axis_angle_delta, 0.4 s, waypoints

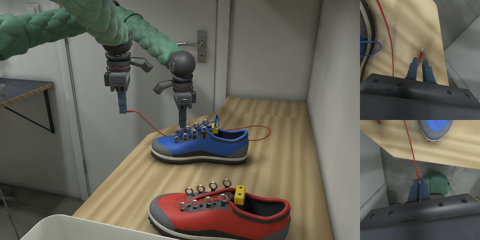R 547 255 131, 0 0 -100, 22 -98 0, 4. L 711 387 36, 0 0 -100, -28 96 0, 14. Base. Camera 862 -610 467, -15 91 -38, 99 15 -1

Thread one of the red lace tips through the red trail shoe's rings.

right position: 0.0 0.0 0.0; rotation: 0.71 -0.69 -0.14 0.1; gripper: 0.0
left position: 0.1 0.1 -2.2; rotation: 0.85 -0.53 0.05 0.1
base: 0.0 0.0 0.0
